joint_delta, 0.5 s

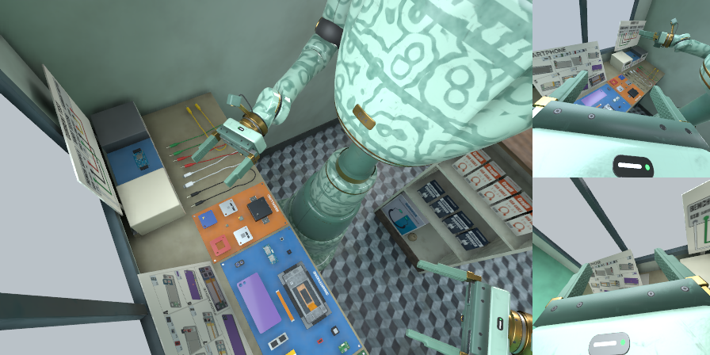R joints -11 9 -22 102 -34 -10 -118, 447 -107 406, 94 30 -15, 24 -92 -31, 110. L joints -44 39 24 110 -75 68 -112, 264 330 451, 54 -79 -29, -82 -58 3, 110. Torso joints 753. Base. Camera 536 181 961, -29 -34 -90, -84 54 7

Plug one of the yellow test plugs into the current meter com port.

R503510492504474491540500 L495504500505506493502500 T486 B500500500
